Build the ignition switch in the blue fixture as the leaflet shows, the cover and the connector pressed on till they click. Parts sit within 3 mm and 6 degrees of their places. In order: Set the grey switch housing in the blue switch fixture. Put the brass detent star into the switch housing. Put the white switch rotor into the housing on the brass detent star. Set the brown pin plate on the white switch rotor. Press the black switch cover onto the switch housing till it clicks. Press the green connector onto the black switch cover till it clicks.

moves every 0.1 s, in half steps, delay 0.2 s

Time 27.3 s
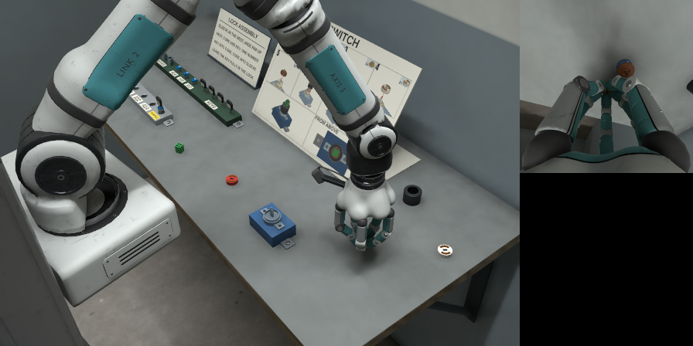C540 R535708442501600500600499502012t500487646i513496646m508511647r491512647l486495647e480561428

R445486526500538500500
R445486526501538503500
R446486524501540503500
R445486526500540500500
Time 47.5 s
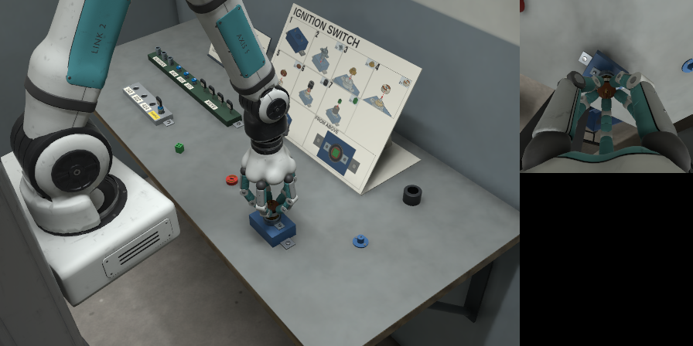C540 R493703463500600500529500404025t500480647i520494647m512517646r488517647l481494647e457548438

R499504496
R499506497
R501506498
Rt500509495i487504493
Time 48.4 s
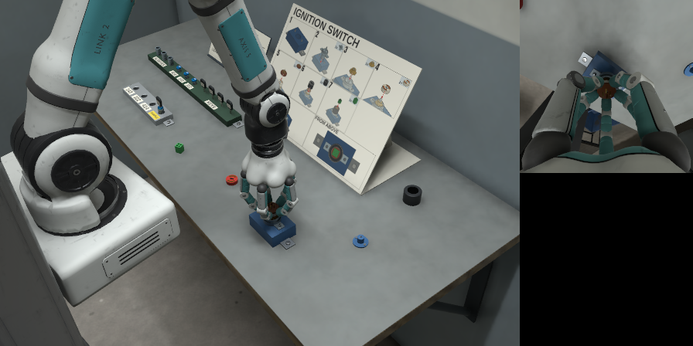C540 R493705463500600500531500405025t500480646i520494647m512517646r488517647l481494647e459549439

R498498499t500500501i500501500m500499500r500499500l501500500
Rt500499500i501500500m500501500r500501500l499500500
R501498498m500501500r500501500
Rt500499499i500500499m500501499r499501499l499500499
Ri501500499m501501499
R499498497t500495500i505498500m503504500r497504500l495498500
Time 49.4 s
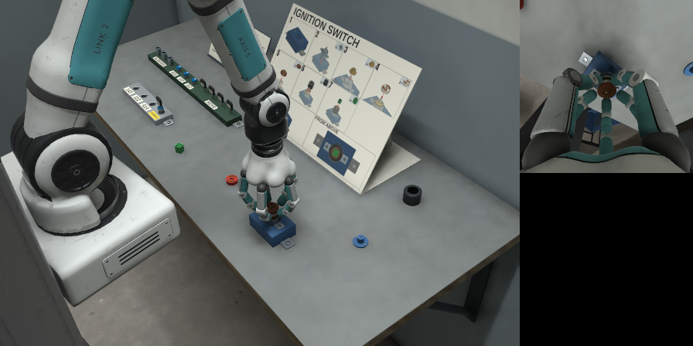C540 R493704463500600500531500405040t500472646i527492647m516523646r483523647l474491646e457548438

R538432481506500487500t500489500i510497500m507510500r493509500l489496500
R563444469509500480500m504506500
R583466460510500476500
R594486458510500472500
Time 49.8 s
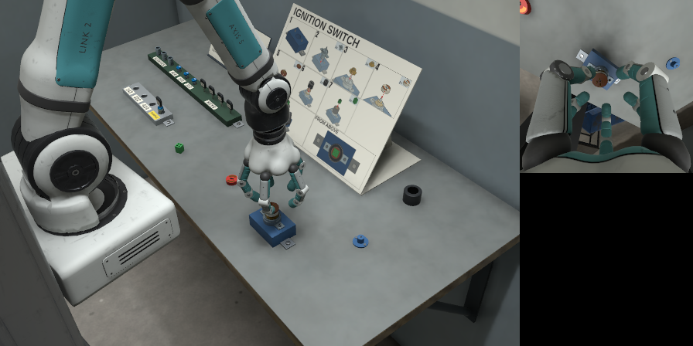C540 R497694461505600503531502405065t500459646i537488647m524533646r477532647l462488646e450544432

R598498461508500469500
R598504466506502470500
R599508474503502472500
R602508492503500480500
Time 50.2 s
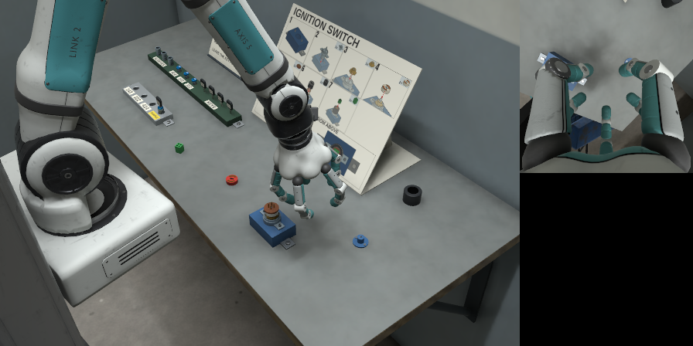C540 R519690452527596511532502405072t500456646i541487647m526536646r474535646l458486646e454544426

R603508507501500490500
R601508526499500504500
R593508542496500513500
R583506555495500521500
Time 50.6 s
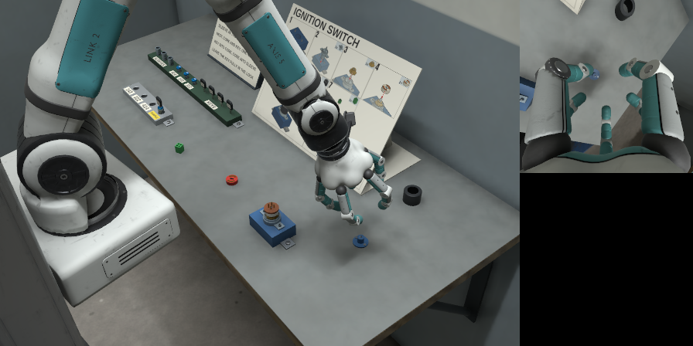C540 R539691451537592512531500405072t500456646i541487647m526536646r474535646l458486646e463548427

R572506562494500523500
R565510564494500523500
R557514562492500523500
R550522559492500523500
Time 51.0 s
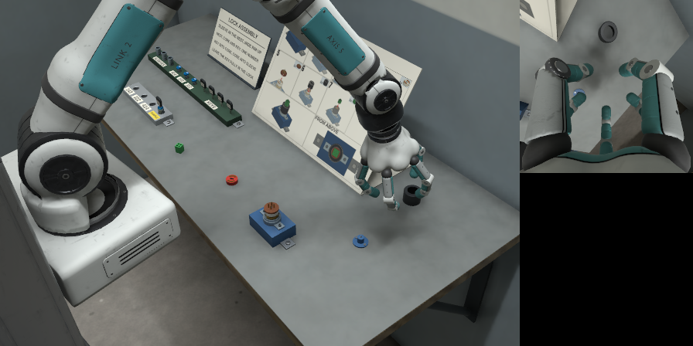C540 R559694464522597508531500405072t500456646i541487647m526536646r474535646l458486646e479562435

R543532555493500521500
R527546545494500517500
R514554534496500513500
R502546520
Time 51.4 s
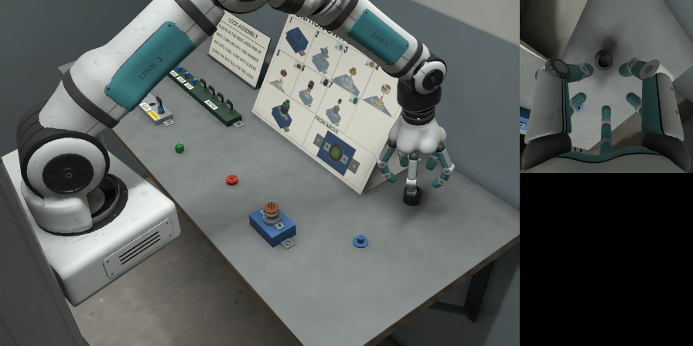C540 R568700477505600501531500405072t500456646i541487647m526536646r474535646l458486646e490580444

R495532509
R493514502
R496502499500500500500
hold
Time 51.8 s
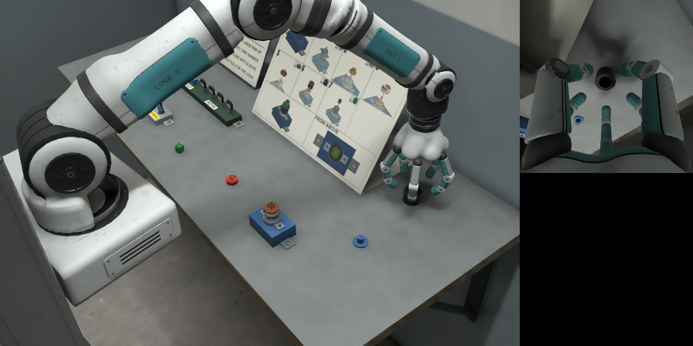C540 R569709480500600500531500405072t500456646i541487647m526536646r474535646l458486646e493586446

hold
hold
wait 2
R500510500t500503500i497501500m499498500r502498500l503501500
R499524502t500506500i493502500m497495500r504495500l506502500
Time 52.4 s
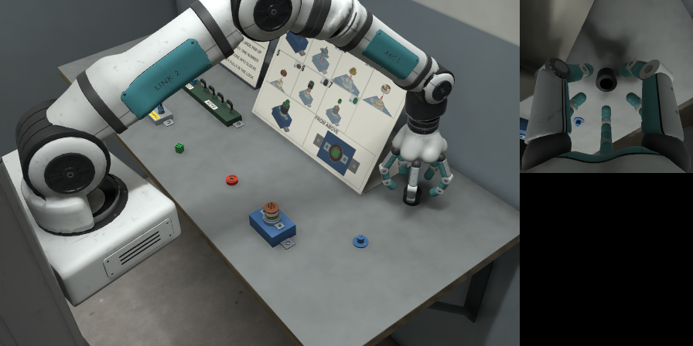C540 R569709480500600500531500405072t500456646i541487647m526536646r474535646l458486646e493587446

R499530502t500509500i490503500m495492500r506492500l509503500
R500526500t500511500i489503500m493491500r507491500l511504500
R499518497t500511500i489504500m493491500r507491500l511504500
R499510497t500511500i489504500m493491500r507491500l511504500
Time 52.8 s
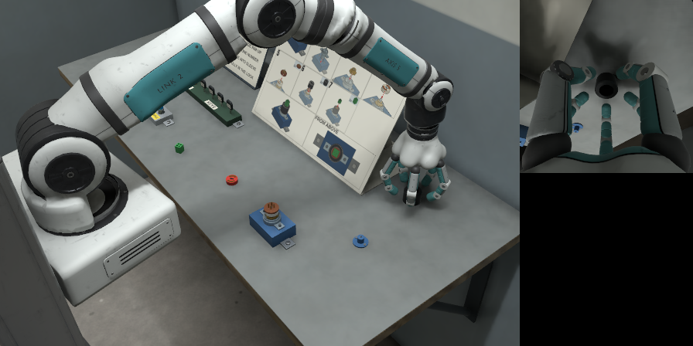C540 R569715481500600500531500405055t500465646i533489647m521529646r479529646l466489647e495591447

Rt500510500i495502500m494491500r506491500l510503500
Rt500505500i495502500m497496500r503496500l505501500
R498498499t500501500i498500500m500499500r500499500l501500500
Rt500511494i482505491m490487491r510486491l516505491
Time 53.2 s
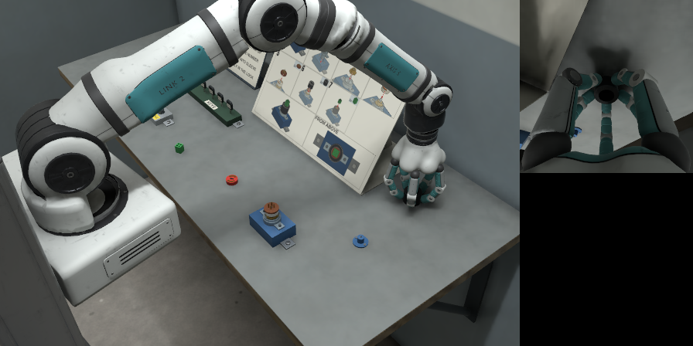C540 R569717481500600500531500405035t500475647i524492647m515521647r485521647l475492647e495591447

Rt500522487i470510480m482475481r518475480l530510480
Rt500526483i465511473m479471475r522470474l535511474
R499496497t500531479i460513466m476467468r525465467l541513466
R502484494t500535473i455515457m472463459r527461458l546513457
R499468489t500531478i459513465m475466467r525464465l542511465
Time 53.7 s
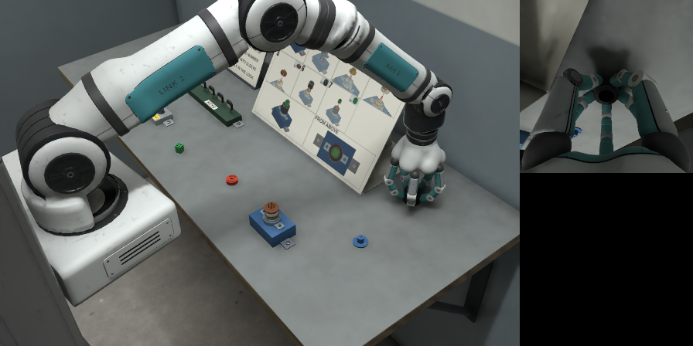C540 R569717481500600500531500405031t500477646i522493646m514519645r486520646l477494646e495591447

R486450474t500526483i464512473m478471475r522468473l537509473
R465440459m478470474r522468472l538509472
R442446447t500528481i462512470m477469471r523466469l540510469
R424462443t500527483i464512473m478470474r522468472l538509472
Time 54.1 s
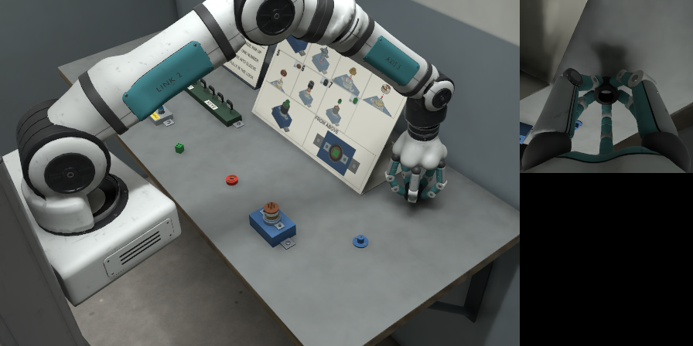C540 R567709477500600500531500405031t500477645i521493645m514519645r486520646l477494646e492582444

R413474445
R409482450t500530479i461513467m476467468r524465466l542510466
R405486457t500533476i457514462m474464463r526462461l545512461
R403486463t500535474i456514459m473463461r527461458l546512458
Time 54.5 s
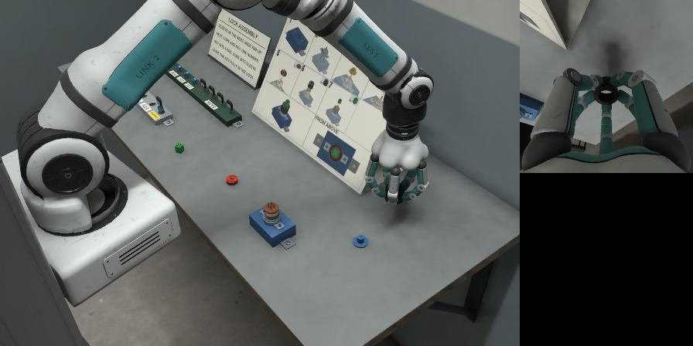C540 R554702467501600500531500405031t500477645i522493645m514519645r486520646l477493646e484569439

R399484474
R398486484t500536472i455514456m472462458r528460455l547512455
R396486496
R395486505
